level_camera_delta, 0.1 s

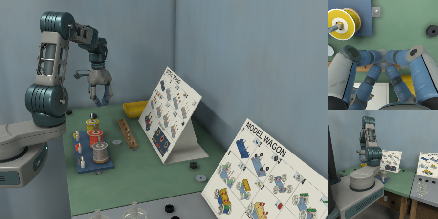R -289 610 1544, 1 100 1, 46 -1 89, 17, tips 0 -18 157, 18 0 157, 0 19 157, -18 0 157. Base. Camera 1544, 0 39 92, 100 0 0

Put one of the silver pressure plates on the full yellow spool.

R484479444499500501485t500510495i487500493m500487493r513500493
